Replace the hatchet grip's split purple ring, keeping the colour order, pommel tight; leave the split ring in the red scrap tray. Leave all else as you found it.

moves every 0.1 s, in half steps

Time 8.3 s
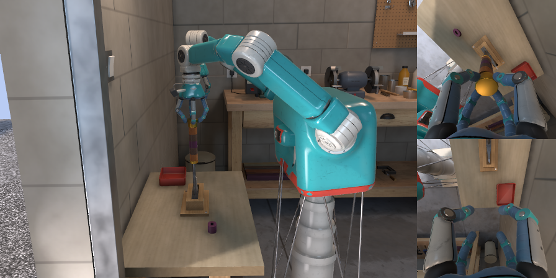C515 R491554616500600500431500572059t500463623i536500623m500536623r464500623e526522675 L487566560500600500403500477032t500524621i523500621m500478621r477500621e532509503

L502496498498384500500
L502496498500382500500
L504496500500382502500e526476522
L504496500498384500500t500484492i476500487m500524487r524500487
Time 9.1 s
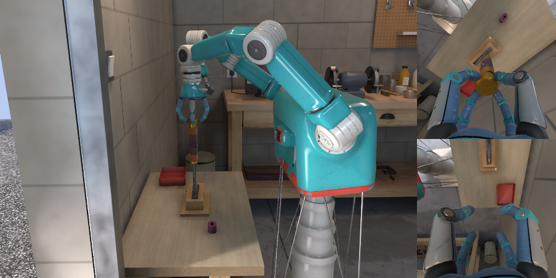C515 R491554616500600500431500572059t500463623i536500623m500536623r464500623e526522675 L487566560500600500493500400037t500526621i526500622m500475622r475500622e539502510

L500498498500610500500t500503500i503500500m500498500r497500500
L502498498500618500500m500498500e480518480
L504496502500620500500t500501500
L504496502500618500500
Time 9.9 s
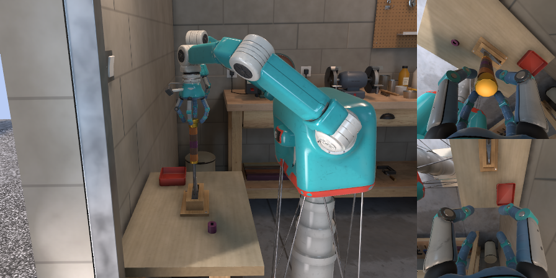C515 R491554616500600500431500572059t500463623i536500623m500536623r464500623e526523675 L487566559500600500404500527047t500530622i531500623m500470623r470500623e530512501

L502498500500618500500t500503501
L502496502500620500500i502500500r498500500
L502498500500618500500
L502498500500616500500e487518493
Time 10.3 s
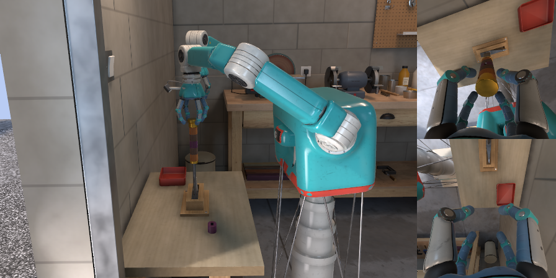C515 R490554616500600500431500572059t500463623i536500623m500536623r464500623e526522675 L487566559500600500461500592051t500532623i532500623m500468623r468500623e526517499

L502496500500616498500
L504496502500618498500
L502498500500620500500
L502498500500618500500
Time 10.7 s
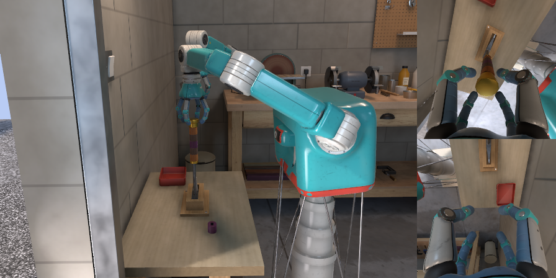C515 R490554616500600500431500572059t500463623i536500623m500536623r464500623e526522675 L487566559500600500548500588051t500532623i533500623m500468623r467500623e523521497

L502498500500616500500e490518497
L502498500500618500500
L502496500500620500500
L502498500500620498500t500496500i496500500m500504500r503500500
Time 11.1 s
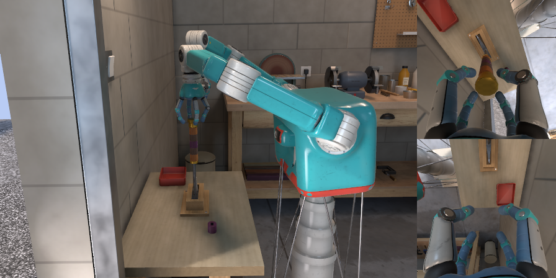C515 R491554616500600500431500572059t500463623i536500623m500536623r464500623e526523675 L487566559499600500598501518051t500532623i533500623m500468623r467500623e521526497

L502498502500618498500t500490500i490500500m500510500r510500500e492516501
L502498502500618500500t500493499i490500498m500510498r509500498
L502496500500618500500t500498500i498500500m500502500r502500500
L502498500500610500500t500501500i496500500m500503500r504500500
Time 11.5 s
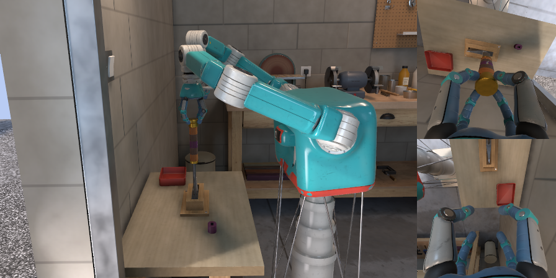C515 R491554616500600500431500572059t500463623i536500623m500536623r464500623e526522675 L487566560500600500576500435038t500527623i526500623m500475623r474500622e519530497

L502498500500568500500t500495499i494500499m500506499r505500499
L502498500500524500500t500484493i478500490m500521490r521500491
L502496500t500476488i468500482m500531482r530500483
Lt500483492i475500487m500524487r523500488
Lt500484493i477500489m500522489r521500490
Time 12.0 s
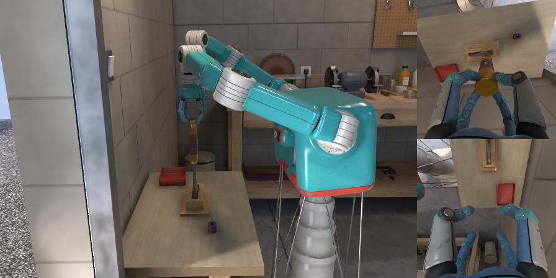C515 R491554616500600500431500572059t500463623i536500623m500536623r464500623e526522675 L487566560500600500561500421033t500524622i524500622m500477622r477500622e518531497

Lr520500490
L502494500t500485493i478500489m500521489
L502492500
Lm500521490r519500491
Lt500484493i477500489m500522489r521500490
Lt500482491i474500486m500525486r524500487
Lt500480490i471500484m500528484r527500485
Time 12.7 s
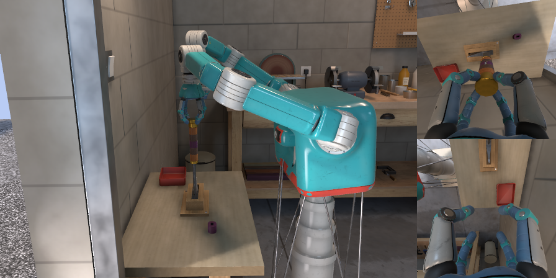C515 R490554616500600500431500572059t500463623i536500623m500536623r464500623e526522675 L487566560500600500561500421033t500524622i524500622m500477622r477500622e518531497

L502492500500474500500i472500484m500527484r526500485
L502492500500426500500t500482491i474500486m500525486r524500487
L504492500500392500500t500483492i475500487m500524487r523500488e510478499
L504492500500384502500i476500487m500523488r522500488e512474499
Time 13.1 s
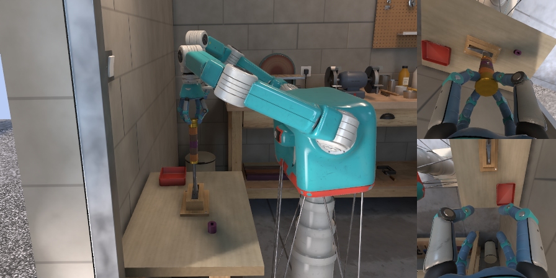C515 R490554616500600500431500572059t500463623i536500623m500536623r464500623e526522675 L487566559500600500595500469033t500524622i524500622m500478622r477500622e519529497

L502492500500382502500i476500488r522500489e510478501
L502492500500382500500t500484492r521500489e510480501
L502492500500382500500t500484493m500522489
L502492500500380502500
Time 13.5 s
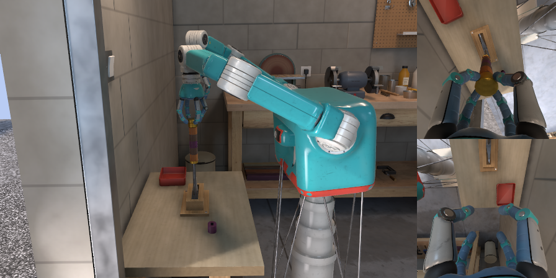C515 R490554616500600500431500572059t500463623i536500623m500536623r464500623e526522675 L487566559500600500584500554033t500524622i524500622m500477622r477500622e521525497

L504492500500382502500i477500489r521500490
L504492500500380500500
L502492500500380500500e515474509
L502492500500380500500e517472508
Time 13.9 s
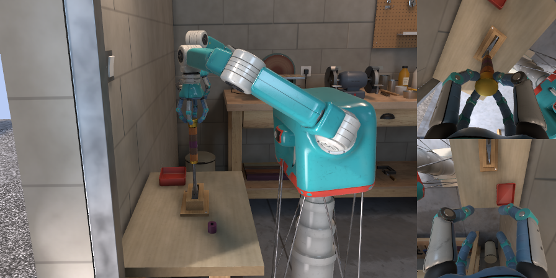C515 R490554616500600500431500572059t500463623i536500623m500536623r464500623e526523675 L487566559500600500510500599033t500524622i524500622m500477622r477500622e524520497

L502492500498384500500e515476509
L502492500498382502500e515476509
L504492500500380502500e517476508
L504492500500382502500e517478508
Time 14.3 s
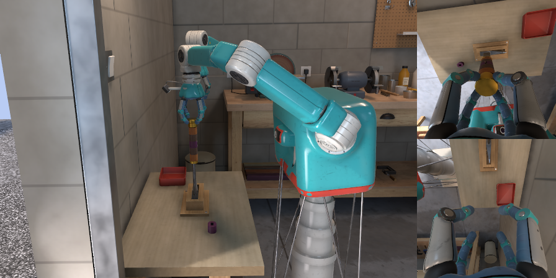C515 R490554616500600500431500572059t500463623i536500623m500536623r464500623e526523675 L487566560500600500429500570033t500524622i524500623m500477622r477500622e527515499

L502492500500382500500e517476512
L502492500500382500500
L502492498498380500500
L502492500498382500500
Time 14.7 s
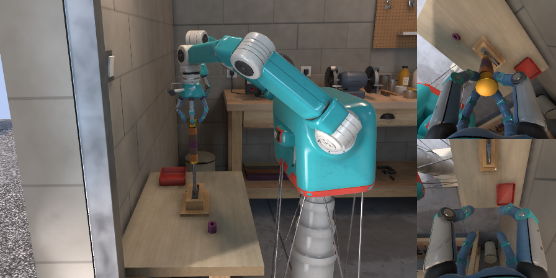C515 R490554616500600500431500572059t500463623i536500623m500536623r464500623e526522675 L487566559501600500401501489033t500524622i524500623m500477622r477500622e531511502

L504492500500382502500
L504492500500380502500e524474520
L504492498500382500500e524476524
L502492500500382500500e522480524
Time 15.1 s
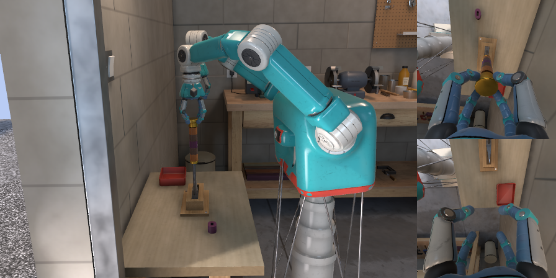C515 R490554616500600500431500572059t500463623i536500623m500536623r464500623e526523675 L487566560500600500446500416033t500524622i524500623m500477622r477500622e536506506

L502492500500382500500t500492497i488500496m500511496r511500496e523480526
L502492498500382500500t500501500i499500500m500501500r501500500
Lt500502500i501500500m500499500r499500500
L502494500498530500500t500503500i502500500m500498500r497500500
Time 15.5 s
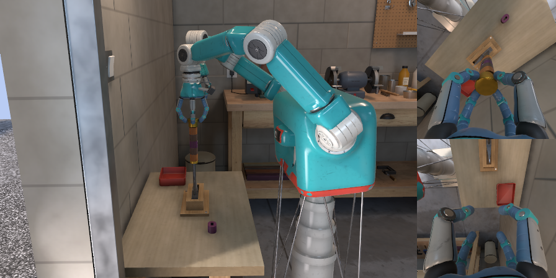C515 R491554616500600500431500572059t500463623i536500623m500536623r464500623e526522675 L487565560500600500502500400037t500526623i526500623m500475623r476500623e540502510

L502496498500596500500t500503499i503500499m500497499r497500499
L502498498500616498500t500506500i506500500m500493500r493500500
L502500500500618500500i507500499m500492499
L502498502500618500500i505500500m500494500r495500501
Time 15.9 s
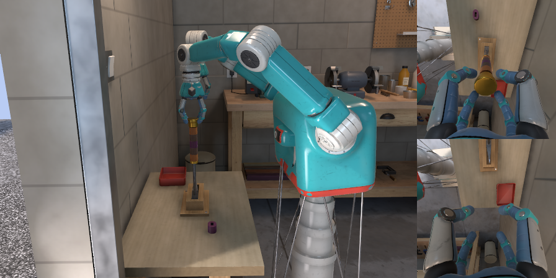C515 R491554616500600500431500572059t500463623i536500623m500536623r464500623e526523675 L487565560500600500425500433049t500531623i531500623m500469622r470500622e535506505

L504498500500618500500m500497500
L502498500500618500500r498500501e483518486
L502498500500618500500
L502496502500620500500r499500500
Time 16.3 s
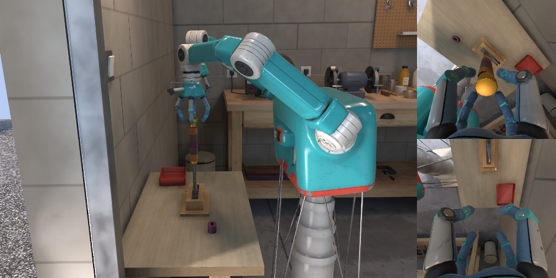C515 R491554616500600500431500572059t500463623i536500623m500536623r464500623e526522675 L487565559500600500401500516052t500532623i533500623m500467623r468500623e531511502

L502498500500618500500
L502498500500618500500
L504498500500618500500e487518491
L504498500500618500500
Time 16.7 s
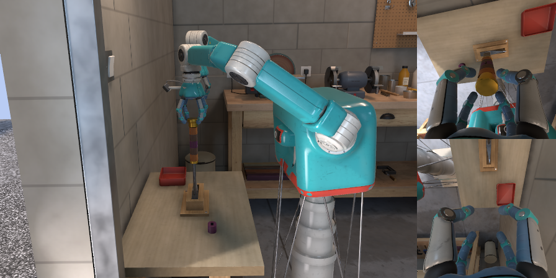C515 R491554616500600500431500572059t500463623i536500623m500536623r464500623e526522675 L487566559500600500451500587052t500532623i533500623m500467623r467500623e527516499

L502496500500618500500
L500496500500618498500
L502498500500618498500
L502498500500618500500e489518495
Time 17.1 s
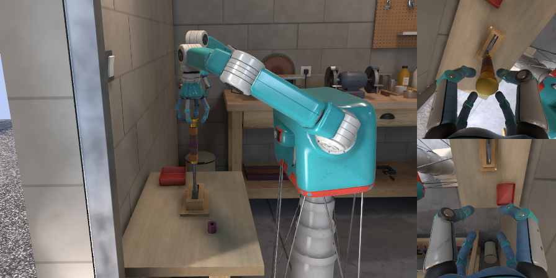C515 R490554616500600500431500572059t500463623i536500623m500536623r464500623e526522675 L487566559500600500538500593052t500532623i533500623m500467623r467500623e524521498

L502498500500618500500
L504496502500618500500
L502498502500620500500
L502498500500618500500
